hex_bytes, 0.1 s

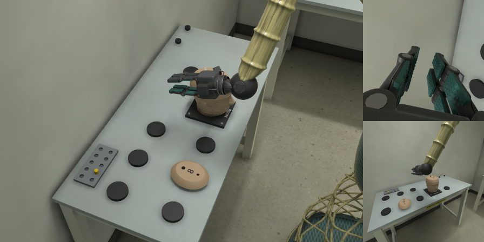R -14 885 998, -90 27 34, 14 93 -35, 26. Base. Camera 1932, 0 73 68, 100 0 0

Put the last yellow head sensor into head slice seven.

71989F8D276B895957C48800800800
